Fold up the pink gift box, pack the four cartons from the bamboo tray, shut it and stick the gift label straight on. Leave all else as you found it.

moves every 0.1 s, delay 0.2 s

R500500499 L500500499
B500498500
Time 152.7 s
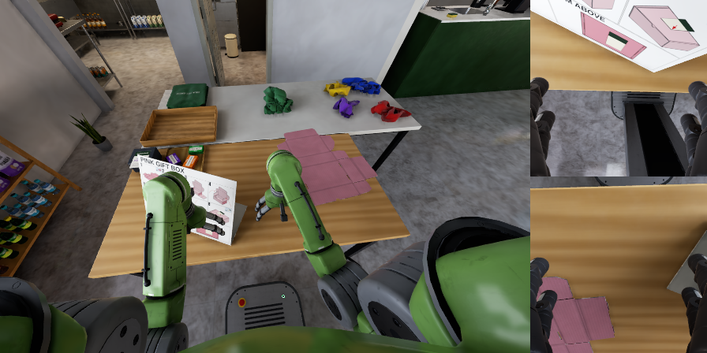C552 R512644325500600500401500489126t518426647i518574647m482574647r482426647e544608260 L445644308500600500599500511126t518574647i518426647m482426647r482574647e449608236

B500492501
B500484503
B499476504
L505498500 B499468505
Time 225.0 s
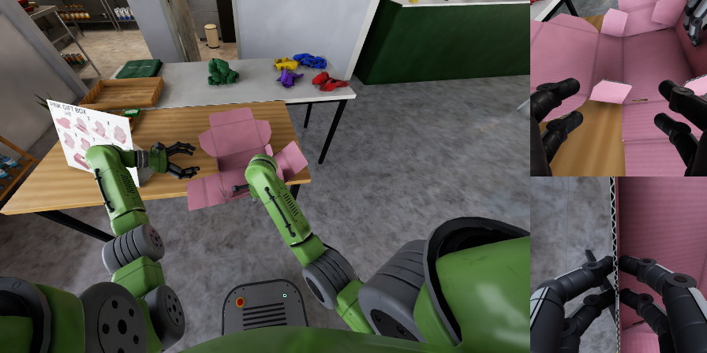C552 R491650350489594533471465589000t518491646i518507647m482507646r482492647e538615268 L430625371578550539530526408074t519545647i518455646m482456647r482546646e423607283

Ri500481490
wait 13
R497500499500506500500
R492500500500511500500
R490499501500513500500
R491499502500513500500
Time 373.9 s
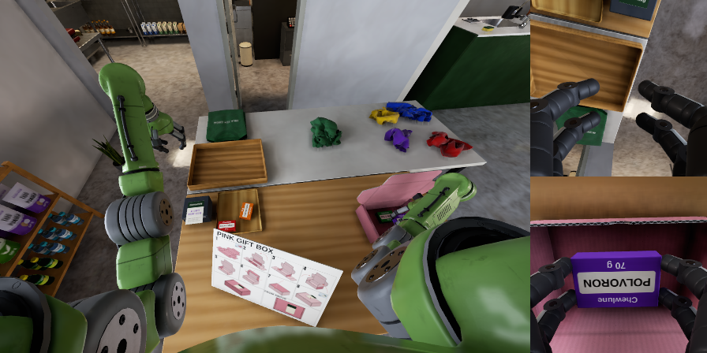C552 R652677328500600498401500489079t518450647i518546646m482546647r482451647e590620284 L418606373497597524404504472035t518526646i518474646m482474647r482526646e435583293

R499535500
R499532500498500499500
R499527499
R498521499
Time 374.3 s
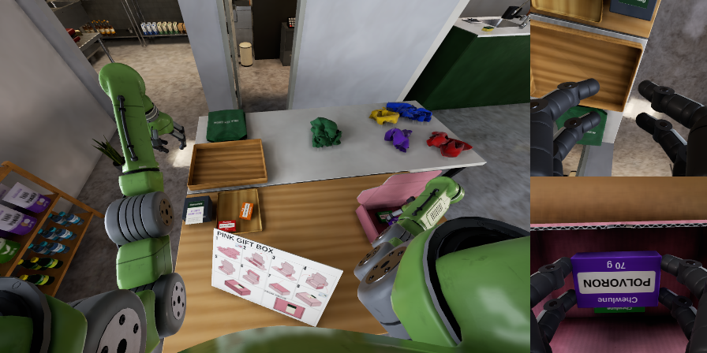C552 R652687329500600494401500489079t518450647i518546646m482546647r482451647e590620286 L418606373497597524404504472035t518526646i518474646m482474647r482526646e435583293

R499515499
R499511498
R499505499
hold
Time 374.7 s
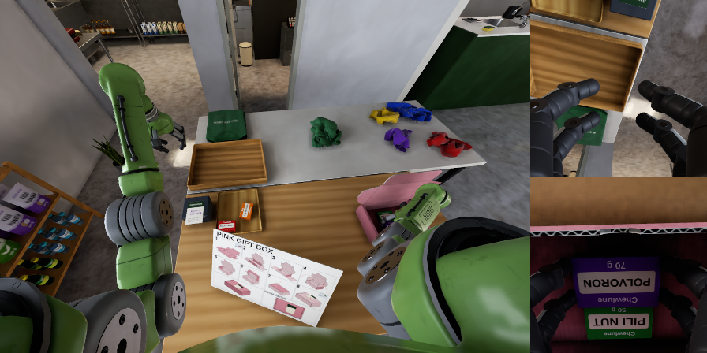C552 R652698328501600492401500489079t518450647i518546646m482546647r482451647e591620287 L418605373497597524404504472035t518526646i518474646m482474647r482526646e435583292

R499499499
hold
hold
hold
Rt500505500i500493500m500493500r500507500
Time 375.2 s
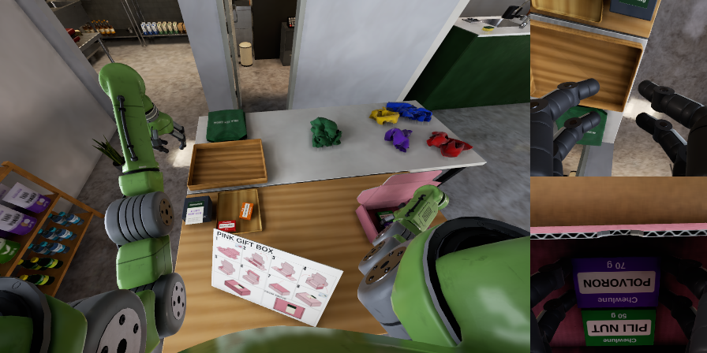C552 R652699328501600493401500489079t518450647i518546646m482546647r482451647e591620287 L418605373497597524404504472035t518526646i518474646m482474647r482526646e435583293

Rt500500499i500500501m500500501r500500501
Rt500499500i500501500m500501500r500499500
Rt500498500i500501500m500501500r500499500
Rt500498501i500502500m500502500r500498500
Rt500498500i500502500m500503500r500498500
Rt500495500i500509500m500508500r500493500
Rr500494500
Rt500497500i500506500r500497500
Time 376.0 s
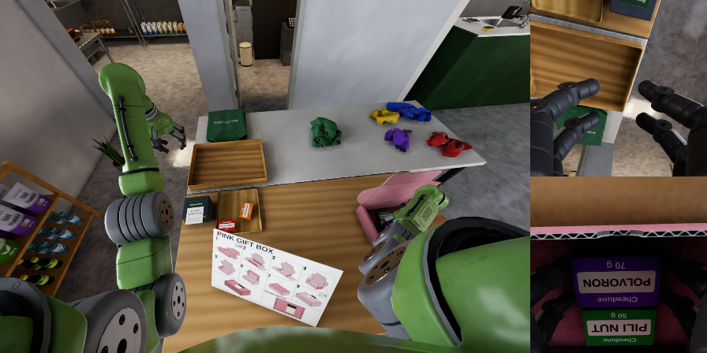C552 R652699328501600493401500489086t518447647i518549647m482549647r482447647e591620287 L418606373497597524404504472035t518526646i518474646m482474647r482526646e435583293

hold
hold
hold
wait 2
R499492499
